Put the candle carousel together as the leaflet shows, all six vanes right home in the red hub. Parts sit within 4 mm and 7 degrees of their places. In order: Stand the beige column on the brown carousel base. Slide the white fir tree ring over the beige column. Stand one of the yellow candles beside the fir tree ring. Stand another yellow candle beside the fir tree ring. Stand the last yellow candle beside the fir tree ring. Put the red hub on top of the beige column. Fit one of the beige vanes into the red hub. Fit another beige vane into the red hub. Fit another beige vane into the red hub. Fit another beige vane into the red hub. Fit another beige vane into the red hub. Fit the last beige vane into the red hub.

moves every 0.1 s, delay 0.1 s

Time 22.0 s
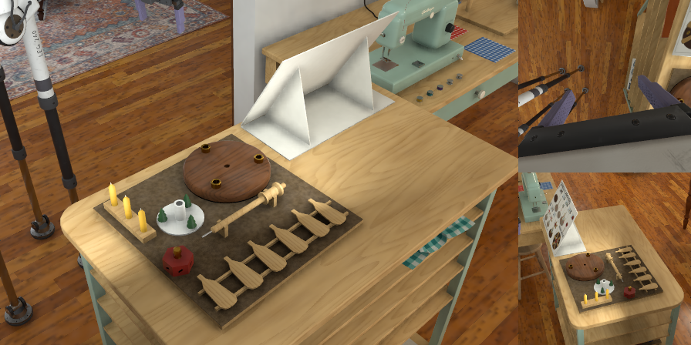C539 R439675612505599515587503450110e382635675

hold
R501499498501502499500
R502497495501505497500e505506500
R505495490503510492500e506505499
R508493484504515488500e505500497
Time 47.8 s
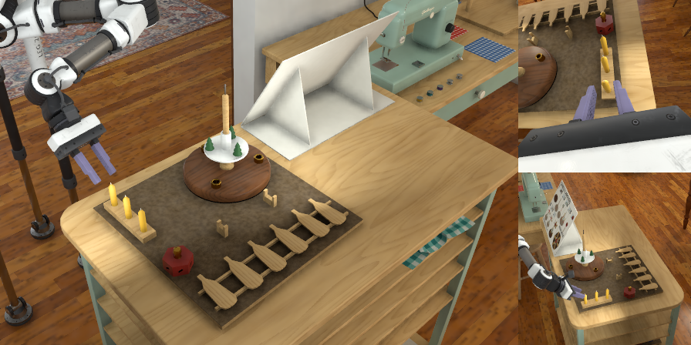C539 R418709499557567452436499423031e426661608

R502504498
R505509496
R508514494
R509516492
R507513494
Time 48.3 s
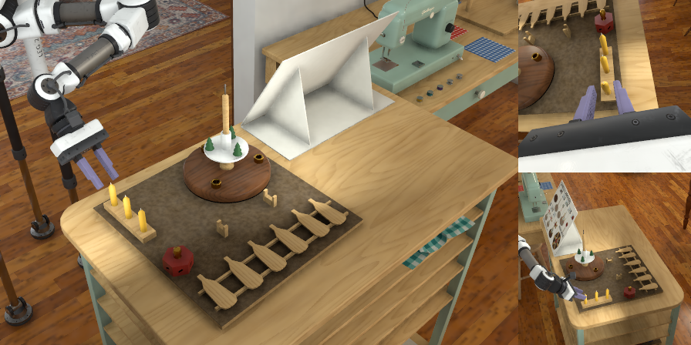C539 R420713498557567452436499423031e426663607

R505508496
R503504498
hold
hold
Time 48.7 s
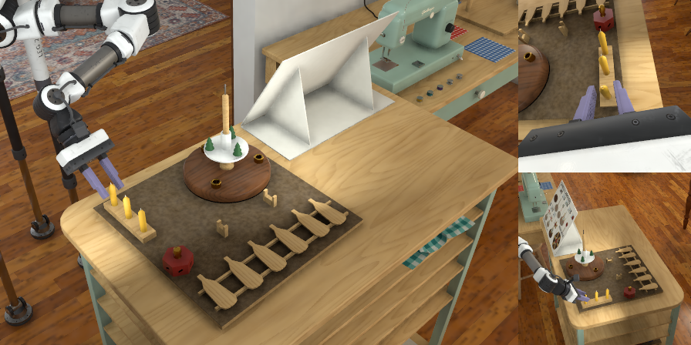C539 R423717495557567452436499423031e426666606

R500500500500500500469
hold
hold
hold
hold
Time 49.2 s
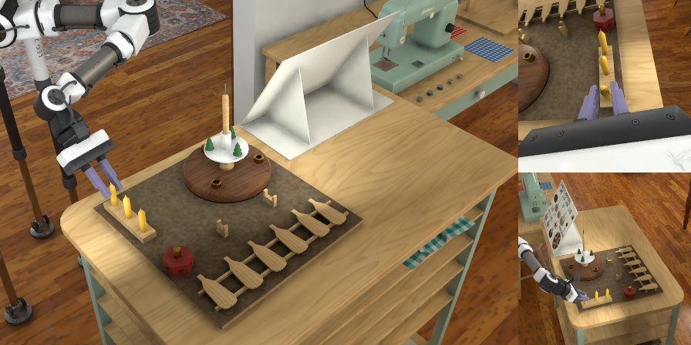C539 R423717495557567452436499423014e426666606

hold
hold
hold
R500495500
R501490500
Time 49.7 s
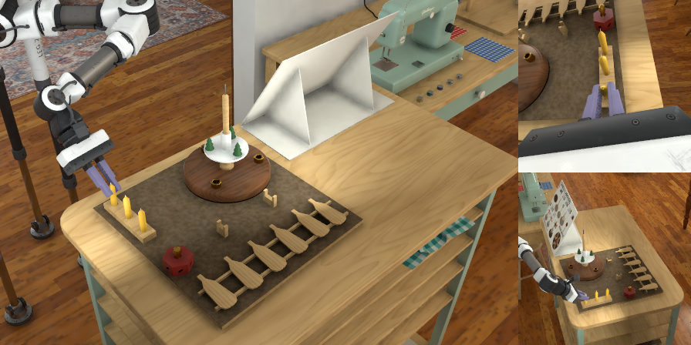C539 R423717495557567452436499423012e426666606

R505483502500499500500
R513479504500498500500
R529478507500496500500
R541481510500494500500e498489515
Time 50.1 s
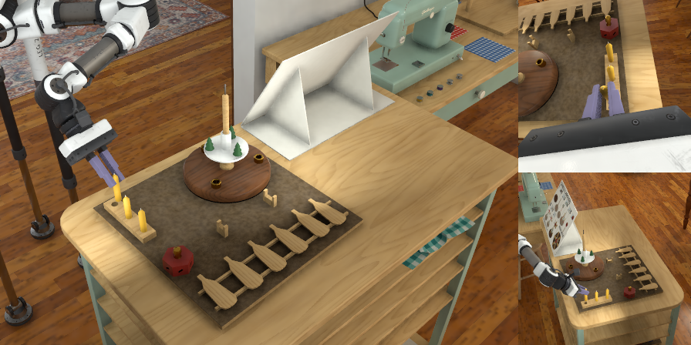C539 R427709497558567454438499422012e426663608

R552486513500492500500e498491516
R558490514500491500500e498494513
R561492516500490500500
R561493516500490499500
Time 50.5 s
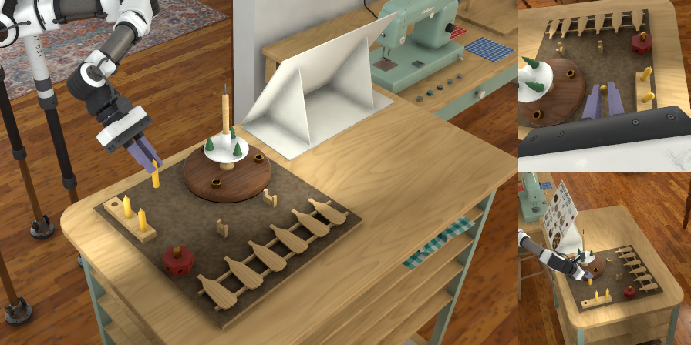C539 R450704502562568461448499415012e425659614

R558495515500491499500
R553498514500492500500
R541503511500493500500
R528506507500496499500
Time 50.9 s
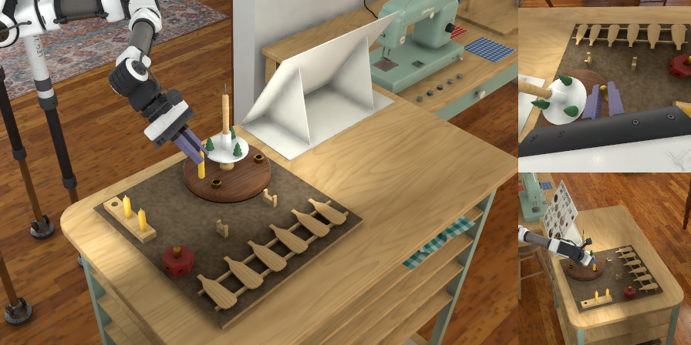C539 R474702508567568470459499409012e425660616

R514508503500498499500
R505507501
R500504500
hold
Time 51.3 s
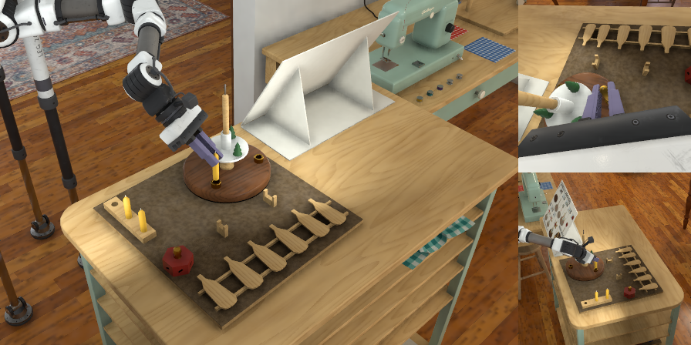C539 R479705509568567472462499407012e425662616

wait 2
R500501500
R500503500
R500505500
R500506500
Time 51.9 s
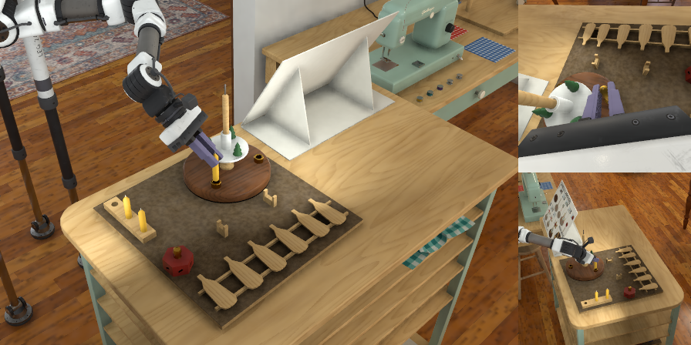C539 R479706509568567472462499408012e425663616

R500505500
R500505500
R500505500
R500506500
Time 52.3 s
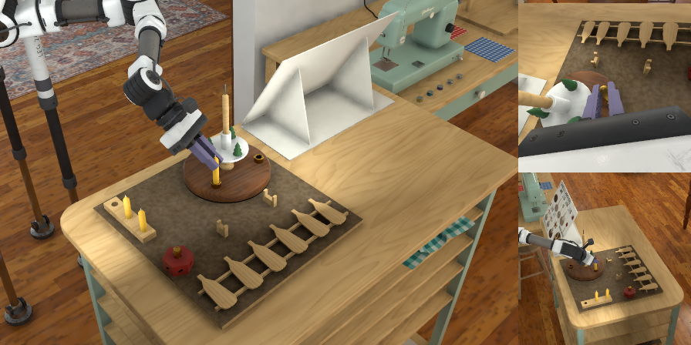C539 R479708509568567472462500408012e425664616

R500505500
R500505500
R500504500
hold
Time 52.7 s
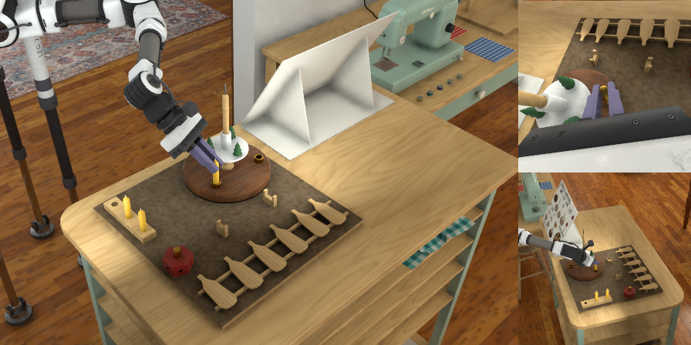C539 R479710509568567471462499408012e426665616

hold
R500501500500500500511
hold
hold
hold
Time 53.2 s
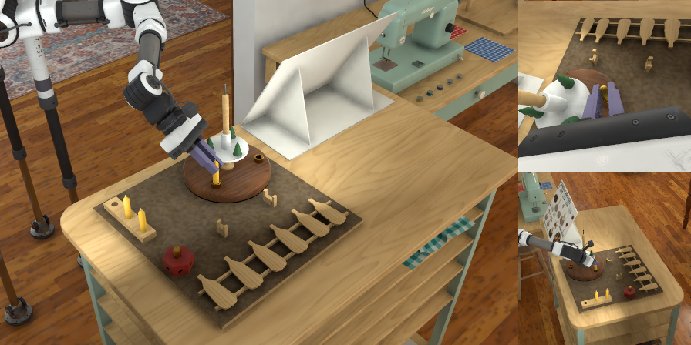C539 R479710509569567471462499408012e426665616

R500500500
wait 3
R499495501
R498489501
R495480500
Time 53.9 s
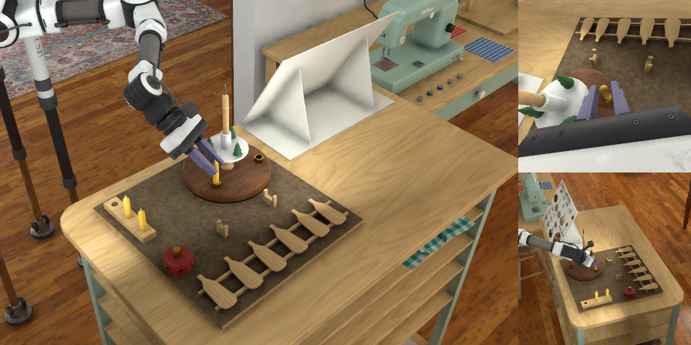C539 R479710509568567471462499408023e426665616

R491474498500501500507e498483501
R481475495500503500500
R470481490500505500500
R458492484500507500500
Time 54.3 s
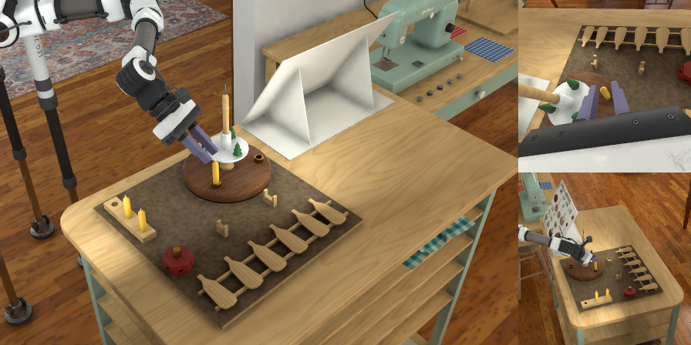C539 R474701509568567470460499408030e425659617

R449502479499508499500
R444508477499509499500
R443511477500510500500
R445512477500510500500e501500481
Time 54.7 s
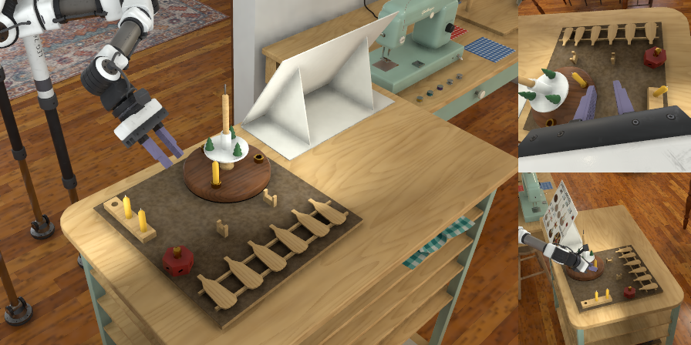C539 R453700501565566462450499414030e425658614

R449512478500509499500e501501479
R459514481500508499500e501505480
R471515485499506500500
R485513491
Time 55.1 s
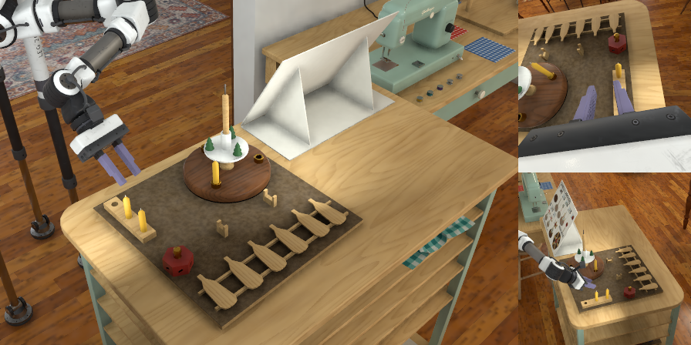C539 R432705492560565453439500421030e426660605

R494510495500501501500
hold
hold
hold
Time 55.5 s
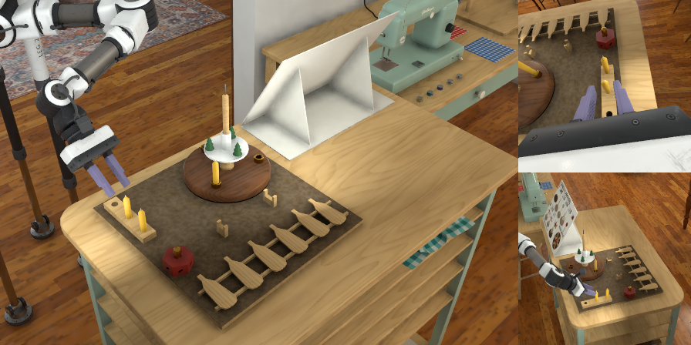C539 R428709489558565451437499423030e426662602

R503504498
R505509496
R508514494
R509516493
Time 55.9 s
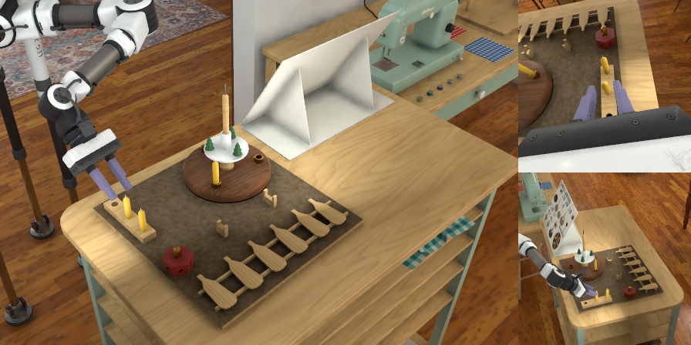C539 R429712488558565451436499423030e426663602

R508513494
R505509496
R502504498
hold
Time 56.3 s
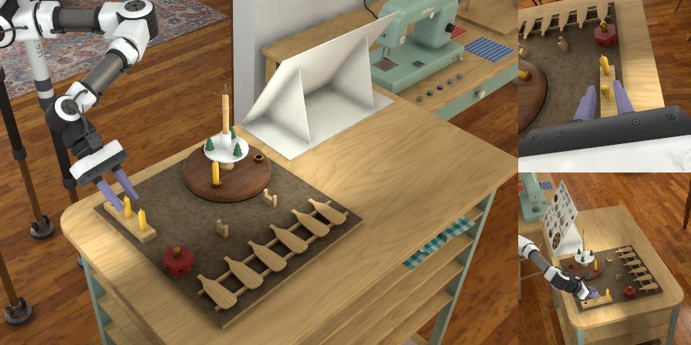C539 R432717486558566452437499423030e426667600

R500500500
R500500500500501499470
hold
R500500500500500500500
hold
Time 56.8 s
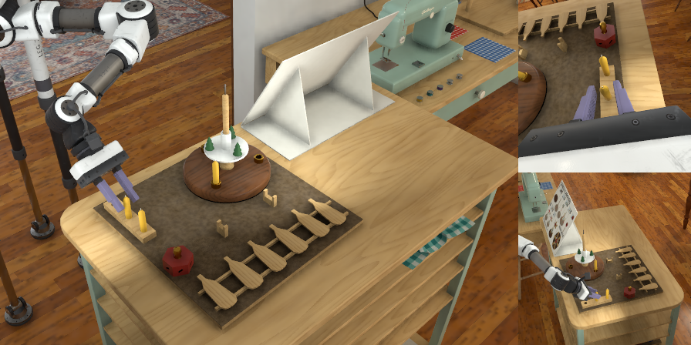C539 R432717486558565451436500423030e426667600

hold
hold
hold
hold
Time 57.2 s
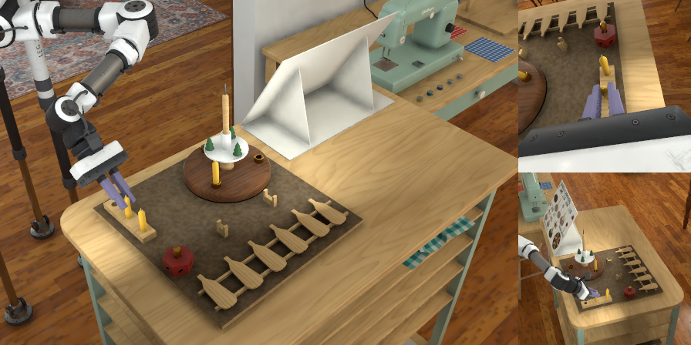C539 R432717486558565451436499423012e426667600

R500495500
R500489501
R503482506
R508479514500501500500
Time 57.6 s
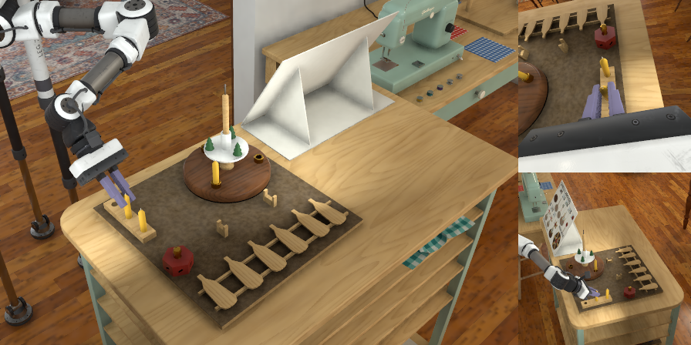C539 R432715486558565451436499423012e426666600

R517481527e499485534
R523486538500502500500
R528491546500503500500
R531496551500503501500
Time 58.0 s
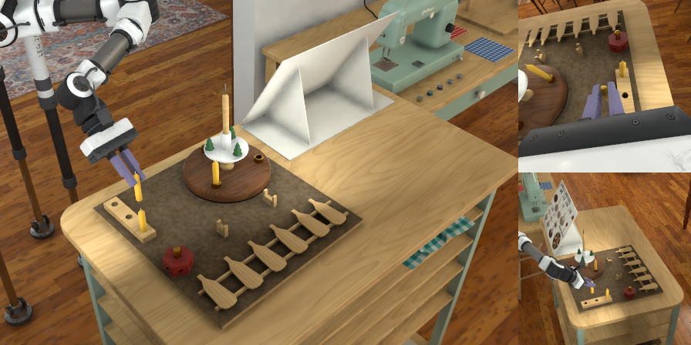C539 R439707496557565450435499424013e425661614

R533498553500503500500e484498560
R534498554500503500500e479494560
R534497554500503500500
R536497554500503500500
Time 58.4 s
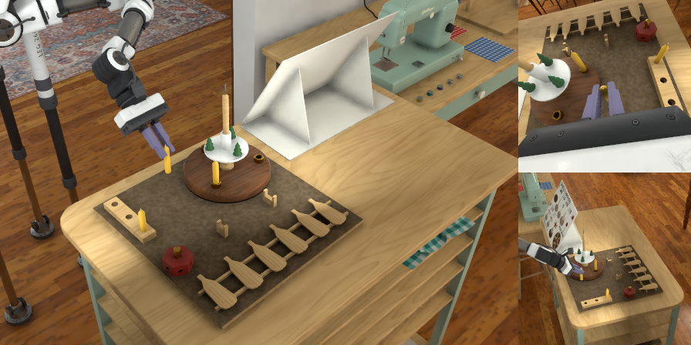C539 R453706518555565448431499427013e419660640

R539497551500504500500
R542496547500506500500e477489532
R546495538500506500500e486490517
R551495527500506500500e497499504
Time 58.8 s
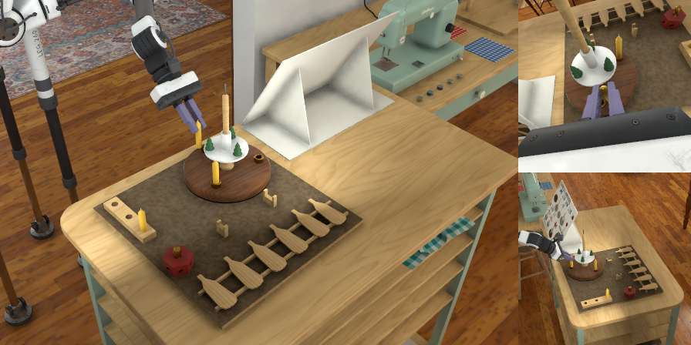C539 R469704540551565444427499432013e409657658

R553495511500507500500e510508488
R551496496500507500500e519515476
R544497480501506499500
R535499470501506499500
